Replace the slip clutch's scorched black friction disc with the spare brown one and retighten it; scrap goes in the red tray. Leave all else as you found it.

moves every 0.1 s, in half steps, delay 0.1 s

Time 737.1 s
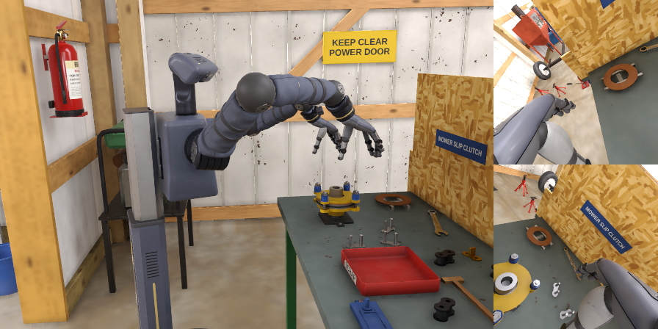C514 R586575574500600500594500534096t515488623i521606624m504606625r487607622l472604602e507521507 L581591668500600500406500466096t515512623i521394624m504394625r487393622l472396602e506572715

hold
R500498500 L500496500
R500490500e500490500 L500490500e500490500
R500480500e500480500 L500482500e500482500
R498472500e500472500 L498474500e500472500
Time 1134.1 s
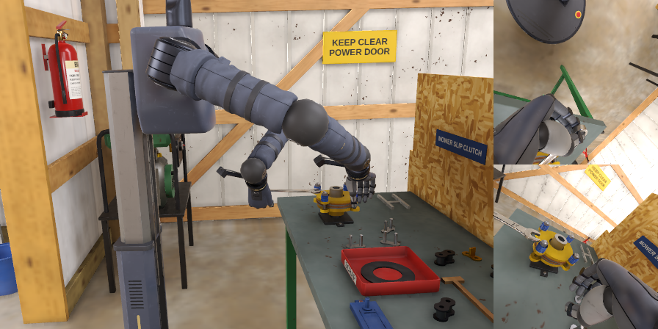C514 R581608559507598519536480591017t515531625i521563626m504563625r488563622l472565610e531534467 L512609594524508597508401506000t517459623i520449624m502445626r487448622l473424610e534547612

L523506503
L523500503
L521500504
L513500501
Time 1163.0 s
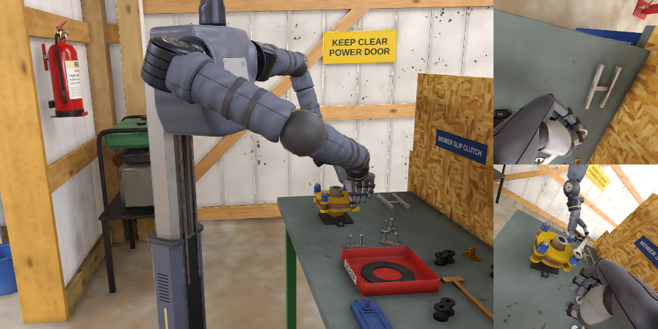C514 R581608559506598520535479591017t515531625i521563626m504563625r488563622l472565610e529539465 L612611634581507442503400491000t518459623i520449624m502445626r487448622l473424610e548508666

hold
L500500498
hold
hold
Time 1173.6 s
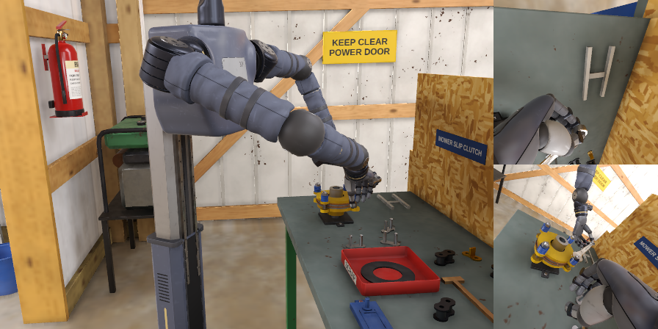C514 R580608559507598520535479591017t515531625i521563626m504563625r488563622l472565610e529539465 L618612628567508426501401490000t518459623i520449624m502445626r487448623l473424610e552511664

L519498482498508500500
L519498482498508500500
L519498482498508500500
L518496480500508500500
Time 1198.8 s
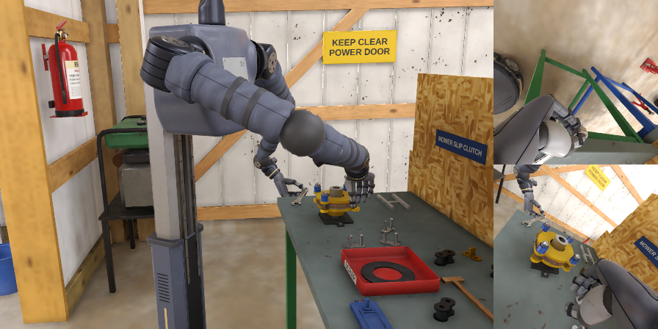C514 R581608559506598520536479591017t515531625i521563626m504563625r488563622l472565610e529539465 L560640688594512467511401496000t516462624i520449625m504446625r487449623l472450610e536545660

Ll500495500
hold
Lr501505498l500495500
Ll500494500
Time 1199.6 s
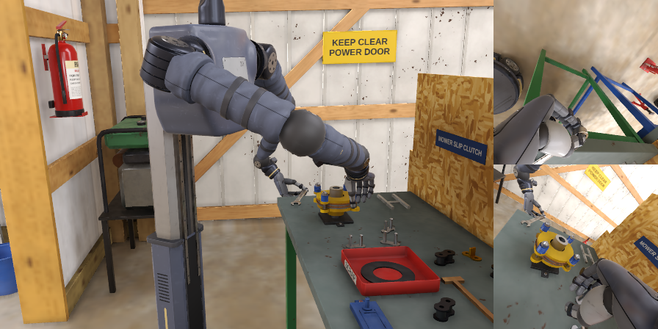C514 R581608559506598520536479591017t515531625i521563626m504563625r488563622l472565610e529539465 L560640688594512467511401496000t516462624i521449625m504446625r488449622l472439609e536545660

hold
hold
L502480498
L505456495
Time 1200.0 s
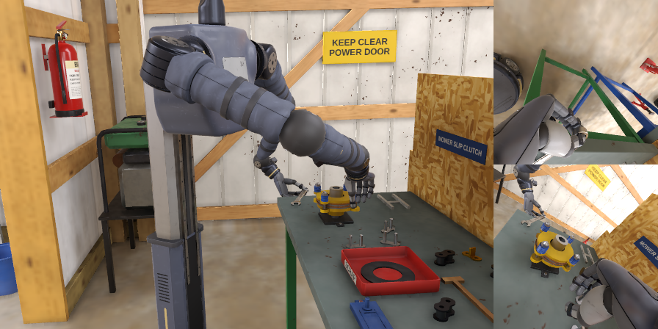C514 R581608559506598520536479591017t515531625i521563626m504563625r488563622l472565610e529539465 L560640688594512467511401496000t516462624i521449625m504446625r488449622l472433610e536545660

L518434486500502502500
L529420473
L539414463500502500500
L544414456500504500500
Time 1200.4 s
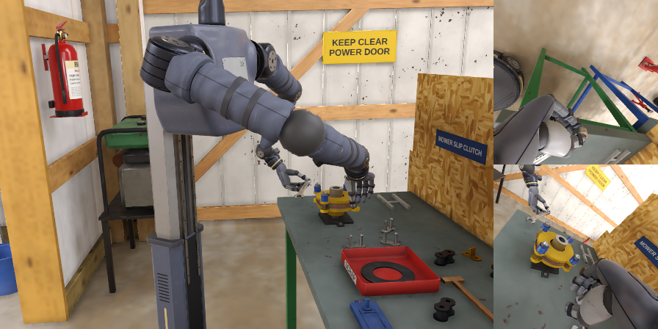C514 R581608559506598520536479591017t515531625i521563626m504563625r488563622l472565610e529539465 L562629686593513467512401496000t515462624i521450625m504446626r487448623l472433610e544528664

L549418453
L553422450500504500500
L558430445498504500500
L561438442498504500500
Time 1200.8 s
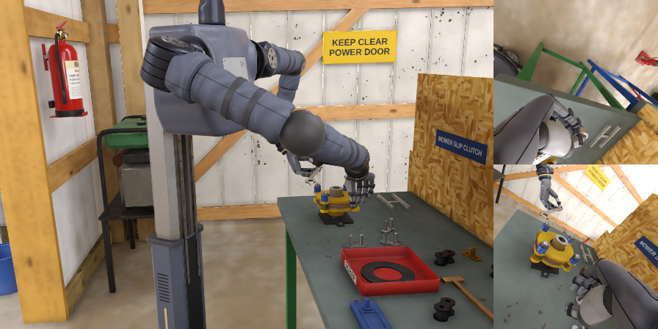C514 R581608559506598520536479591017t515531625i521563626m504563625r488563622l472565610e529539465 L574609675593514465512401494000t515462624i521450625m504446626r487448623l472433610e546504667

L569454439500506498500
L574472433500506498500
L576488431498506500500e490486502
L575496429498506500500e493502504
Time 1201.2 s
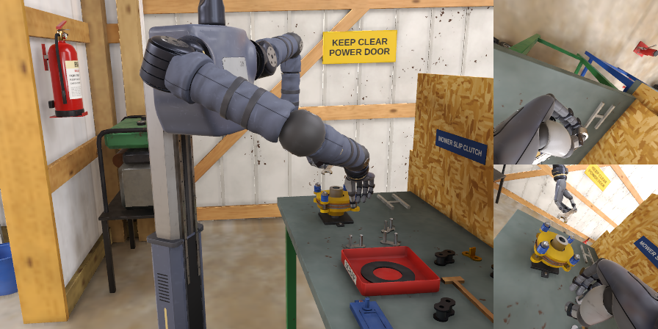C514 R581608559506598520536479591017t515531625i521563626m504563625r488563622l472565610e529539465 L589599662592513462512401494000t515462624i521450625m504446626r487448623l472433610e543490667

L574500432498508500500
L568504435498510500500
L547518453500510500500
L525530472500508500500
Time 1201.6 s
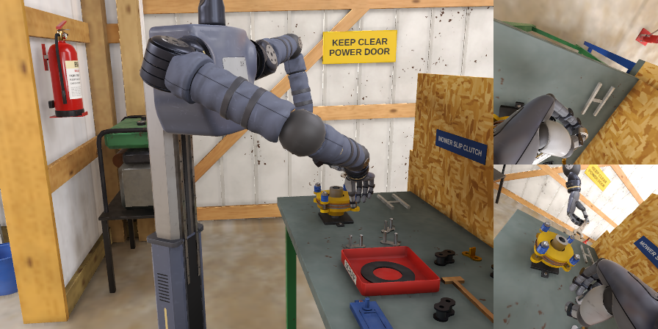C514 R581608559506598520536479591017t515531625i521563626m504563625r488563622l472565610e529539465 L605599646589513457511401494000t515462624i521450625m504446626r487448623l472433610e543492668

L510522488
hold
hold
hold
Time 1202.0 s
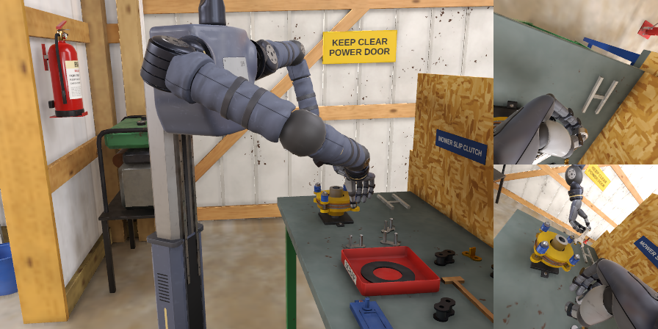C514 R581608559506598520535479591017t515531625i521563626m504563625r488563622l472565610e529539465 L608604643588513453511401493000t515463624i521450625m504446626r487448623l472433610e545497667

hold
hold
L497516496497494507500
L496530493494490511500
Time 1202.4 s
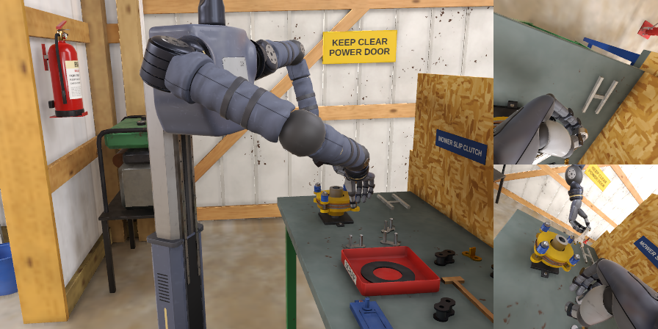C514 R581608559506598520536479591017t515531625i521563626m504563625r488563622l472565610e529539465 L608604643588513454511401493000t515463624i521450625m504446626r487448623l472433610e545497667

L497536486494492509500
L496534482497496505500
L496522478498498502500
L496508478
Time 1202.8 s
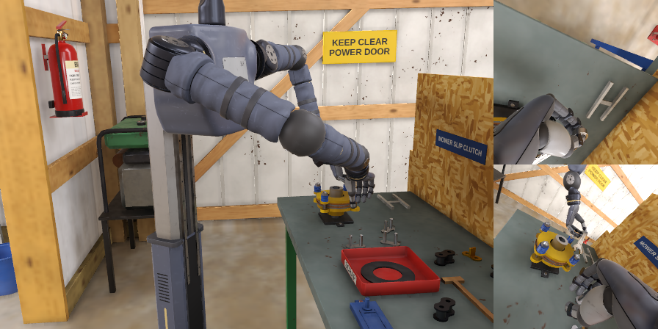C514 R581608559506598520536479591017t515531625i521563626m504563625r488563622l472565610e529539465 L608610641589517458517401497000t515463624i521450625m504446626r487448623l472433610e547503667

L495500475
L495498477
hold
L499498496
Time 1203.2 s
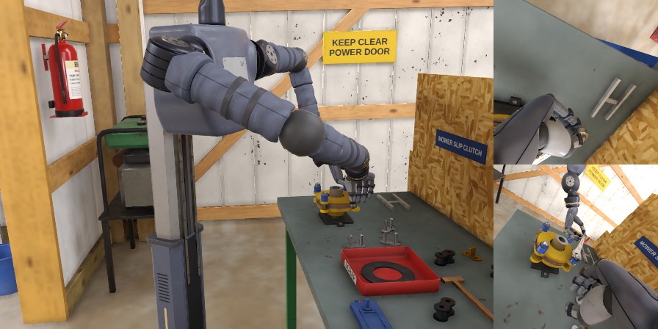C514 R581608559506598520536479591017t515531625i521563626m504563625r488563622l472565610e529539465 L607612636589517458518402497000t515462624i521450625m504446626r487448623l472433610e548504666

hold
hold
L505498497500508500500
L513498493500516500500
L523498491498522500500
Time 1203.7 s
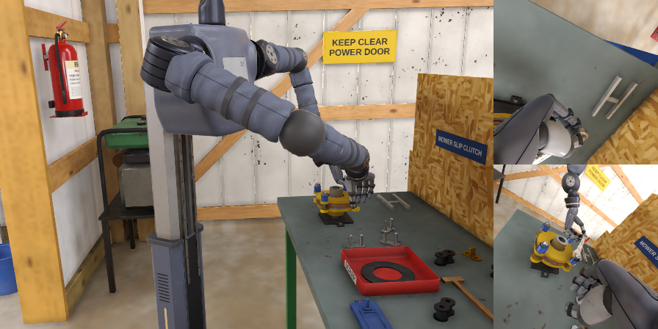C514 R581608559506598520536479591017t515531625i521563626m504563625r488563622l472565610e529539465 L607612635588517456517402497000t515462624i521450625m504446626r487448623l472433610e548504666

L527500490498524500500
L528498488500522500500l501493499
L532498485500518500500
L529498484l501493499
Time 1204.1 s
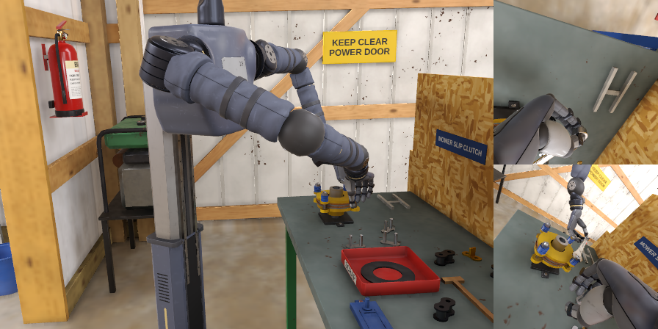C514 R580608559507598520535479591017t515531625i521563626m504563625r488563622l472565610e530539465 L610612634580518443517402494000t516462624i521449625m504445626r487448623l472431610e548505666

L527498482
R509504494 L527498482l500498500
L527498482
hold
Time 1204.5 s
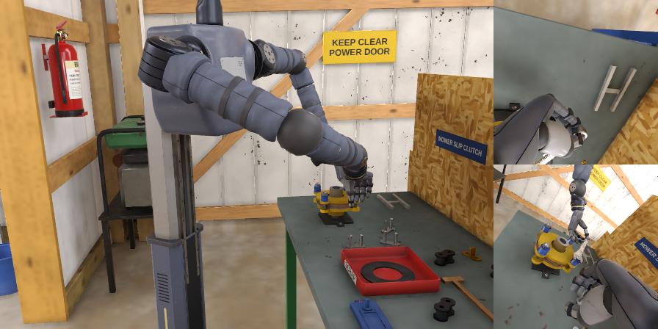C514 R580608559507598519535479591017t515531625i521563626m504563625r488563622l472565610e529539465 L610612634578518440517402493000t515461624i521449625m504445626r487447623l473424609e548506666

hold
L532498479498506498500
L536498476498508498500
R508504498 L538496476500508500500
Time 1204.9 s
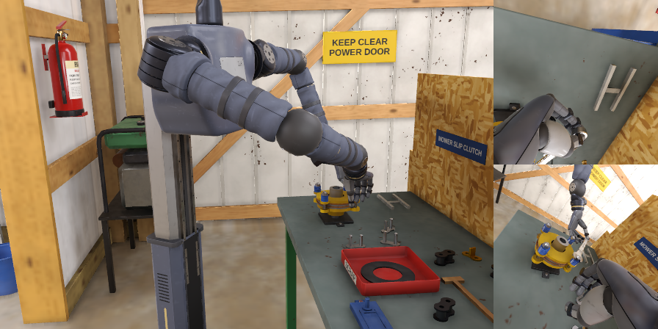C514 R580608559507598519535479591017t515531625i521563626m504563625r488563622l472565610e529539465 L610612634578518440517402493000t516461624i521449625m504445626r487447623l473424609e549506666

R508504498 L543496473500508500500
L547498470498508498500
L548498467498508498500
L509504496500498502500
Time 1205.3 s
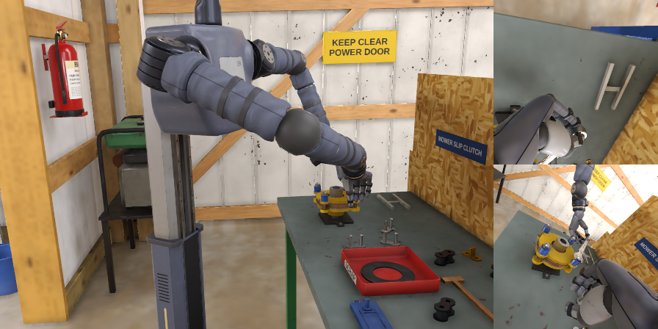C514 R579608560507598519535479591017t515531625i521563626m504563625r488563622l472565610e529539465 L611612634574518435517402492000t515461624i521448625m504444626r487447624l473424609e549507666

hold
hold
L516498490
R500500502 L514498491
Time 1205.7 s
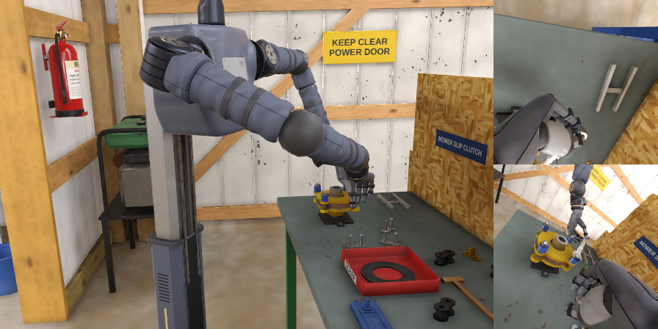C514 R581608559507598520536479591017t515531625i521563626m504563625r488563622l472565610e529539465 L610613634574519436518402492000t515462624i521448625m504445626r487448623l473424609e549506666

hold
L520500490
L523498485500498500500
L529494482500496498500
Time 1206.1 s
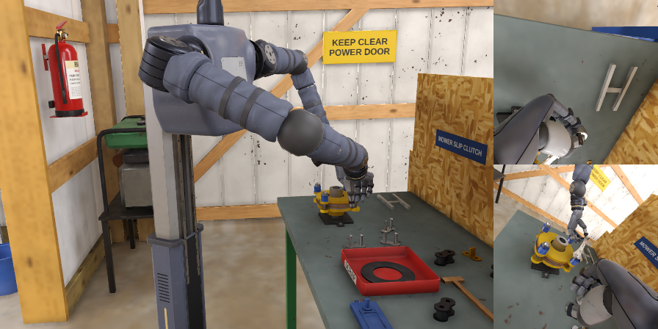C514 R580608559507598519536479591017t515531625i521563626m504563625r488563622l472565610e529539465 L610613634574518435518402492000t515462624i521448625m504445626r487448623l473424609e549506666

R504502499 L534494477500496498500
L535494474
R509504494 L535494474
hold
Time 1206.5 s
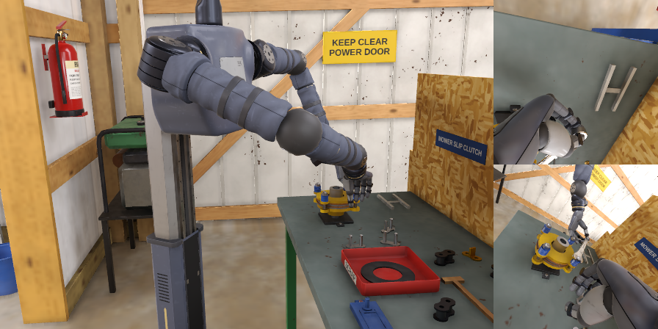C514 R579608560507598519535479591017t515531625i521563626m504563625r488563622l472565610e530539465 L610613634576519437518402492000t515461624i521448625m504445626r487447623l473424609e549506666

R509504494
R507504496
L530496477498496498500
L523496481498490498500
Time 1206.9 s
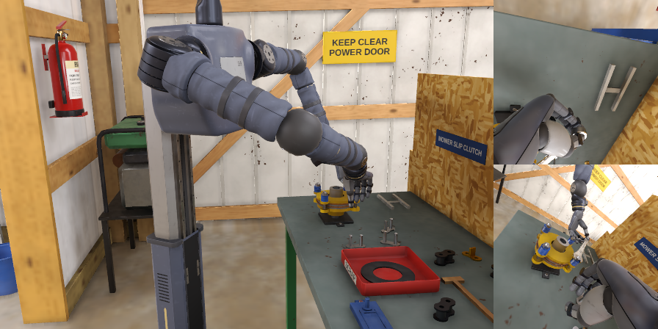C514 R580608560507598519535479591017t515531625i521563626m504563625r488563622l472565610e529539465 L611613634576519437518402492000t515461624i521448625m504445626r487447623l473424609e549506666

L513496485498486498500
L506496489500484500500
L500496492500486500500
L496498501500488500500
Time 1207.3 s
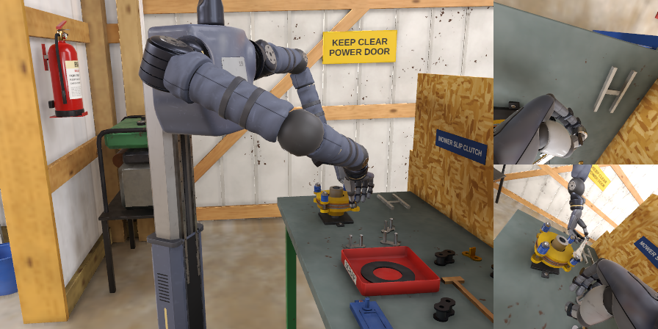C514 R580608559507598519536479591017t515531625i521563626m504563625r488563622l472565610e529539465 L610613634581518444518402494000t515462624i521448625m504445626r487447623l473424609e549505666

R500500500 L496498511500490500500
L501496524
R500500502 L505490534
L508478537
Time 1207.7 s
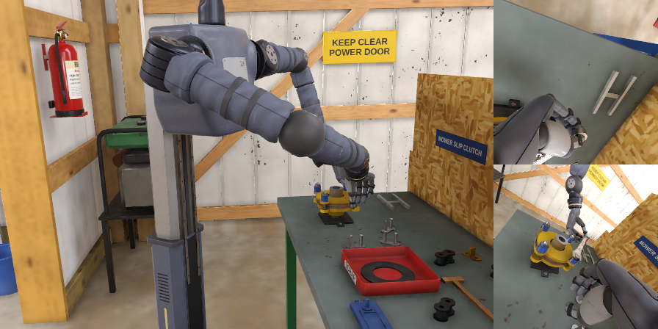C514 R580608559507598520536479591017t515531625i521563626m504563625r488563622l472565610e529539465 L609612635584518449518402495000t514462624i521449625m504446626r487448623l473424609e549504666

L506476527
L502486510
hold
L499498494
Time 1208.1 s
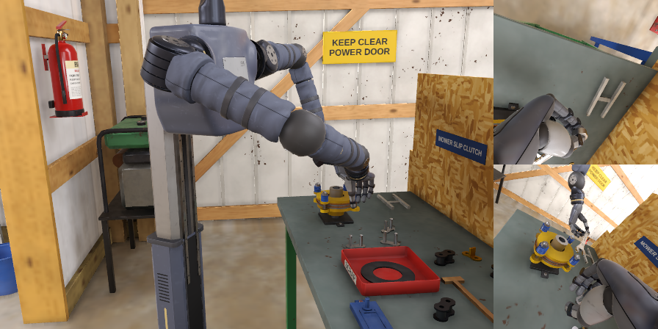C514 R581608560506598519536480591017t515531625i521563626m504563625r488563622l472565610e529539466 L610609642584518449518402495000t515462624i521449625m504446626r487448623l473424609e547500667

R499500496
R500500498 L502500498
L495496505498496500500
L479490515494488501500
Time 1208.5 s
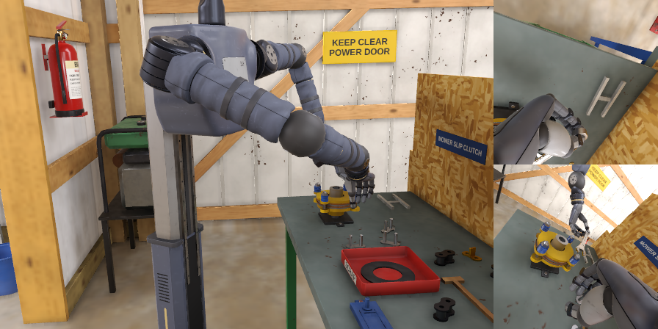C514 R581608559506598520535479591017t515531625i521563626m504563625r488563622l472565610e529539465 L610608641585518450518402495000t515462624i521449625m504446626r487448623l473424609e547500667

L456488525494480501500
L438492537496472501500
L427496544498466500500
L425498542500464500500
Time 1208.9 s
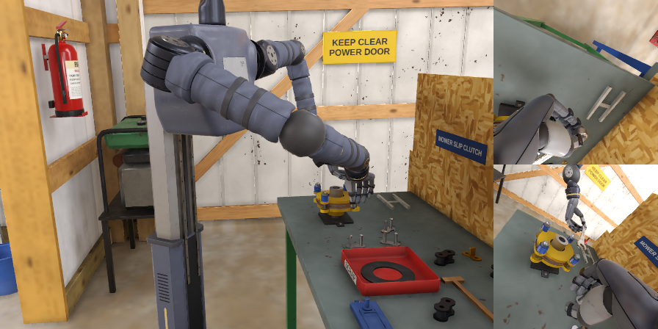C514 R581608559506598520535479591017t515531625i521563626m504563625r488563622l472565610e529539465 L602607647591517462519402500000t515462624i521449625m504446626r487448623l473424609e545496667

L424500538500464500500
L426500536498464500500
L427500530498464500500
L425498524500464500500
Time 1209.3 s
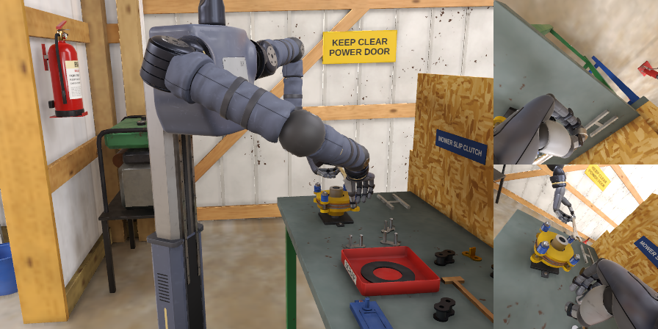C514 R581608559506598520536479591017t515531625i521563626m504563625r488563622l472565610e529539465 L586607657598518488518402505000t515462624i521450625m504446626r487447623l473424609e545495667

L427498521500464500500
L432500516500464498500
L439506513500468498500
L455514509498474500500
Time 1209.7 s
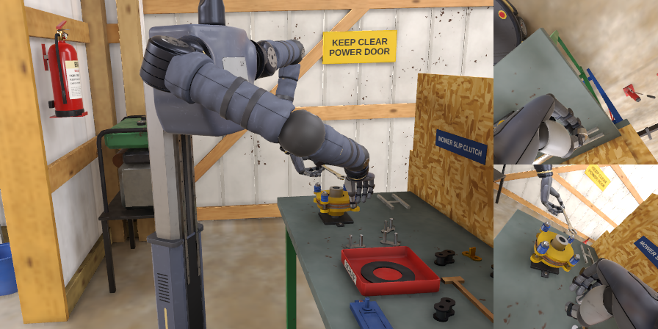C514 R581608559506598520536479591017t515531625i521563626m504563625r488563622l472565610e529539465 L572606663598518512517402509000t515462624i521450625m504446626r487447623l473424609e545498667

L472514504498484500500
L486508501
L496502499500498498500
hold
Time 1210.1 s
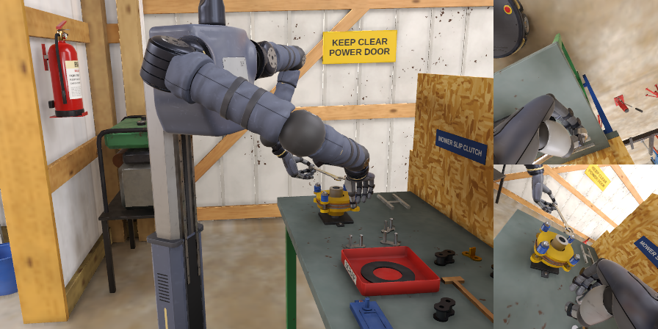C514 R581608559506598520536479591017t515531625i521563626m504563625r488563622l472565610e529539465 L563609665594518528515402512000t515462624i521450625m504446626r487447623l473424609e546502667

hold
L504510491
L509520484498498500500
L510516481498496500500
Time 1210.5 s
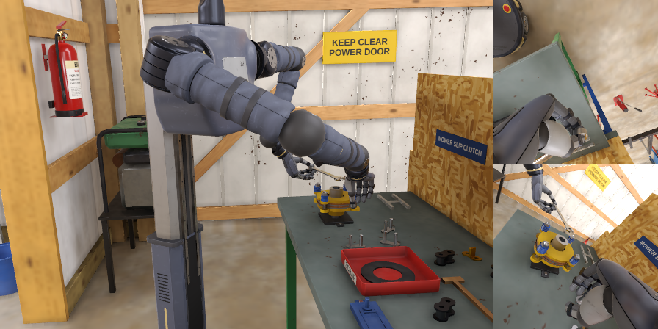C514 R581608559507598520535479591017t515531625i521563626m504563625r488563622l472565610e529539465 L563610664594517528514402512000t515462624i521450625m504446626r487448623l473424609e546504667

L512506481
L512500481
L513498483
L508498490500500498500
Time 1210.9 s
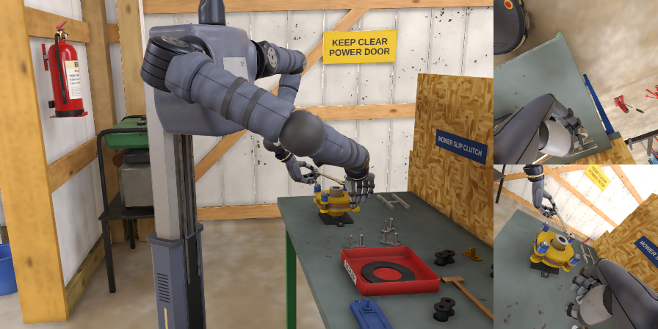C514 R581608559506598520536479591017t515531625i521563626m504563625r488563622l472565610e529539465 L566612660594517530514402513000t515462624i521450625m504446626r487447623l473424609e547506667

hold
hold
L509500504500508500500
L521500512500516500500
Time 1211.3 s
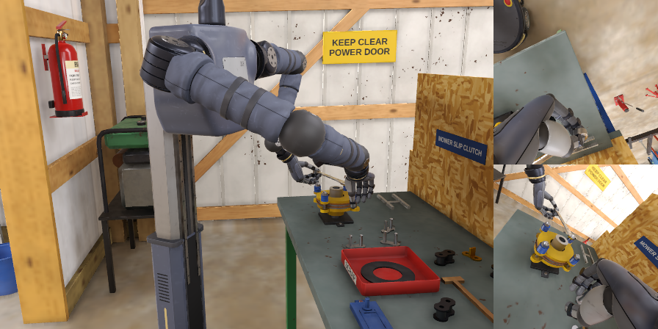C514 R581608559506598520536479591017t515531625i521563626m504563625r488563622l472565610e529539465 L567612659594517530514402513000t515462624i521450625m504446626r487447623l473424609e547507667

L534498515500522500500
L540498516498526500500
L551498520498528498500
R504502499 L561498520500528498500
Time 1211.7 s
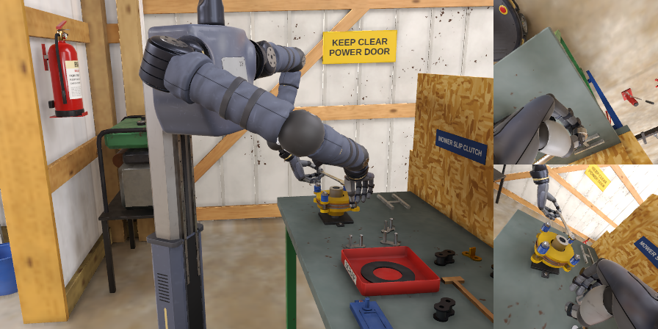C514 R580608559507598520535479591017t515531625i521563626m504563625r488563622l472565610e529539465 L571612661597518518516402511000t515462624i521449625m504445626r487447623l473424609e546503667

L559500516500524498500
L551500512500518498500
L538498506
hold
